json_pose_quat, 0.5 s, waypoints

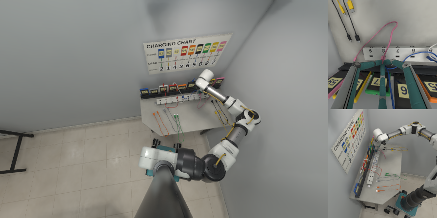R 641 -213 90, 15 -12 -98, 22 97 -8, 0, tips 0 -6 200, 6 4 201, -3 3 201. Base. Camera 38 3 1081, 35 8 -93, 20 -98 0
{"arm": {"position": [0.641, -0.213, 0.090], "rotation": [0.081, 0.108, 0.989, -0.051], "gripper": 0.000, "thumb": [0.000, -0.006, 0.200], "index": [0.006, 0.004, 0.201], "middle": [-0.003, 0.003, 0.201]}, "base": [0.000, 0.000, 0.000]}

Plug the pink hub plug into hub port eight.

{"arm": {"position": [0.640, -0.215, 0.085], "thumb": [0.000, 0.002, 0.198], "index": [-0.004, -0.002, 0.197], "middle": [0.005, -0.003, 0.197]}}
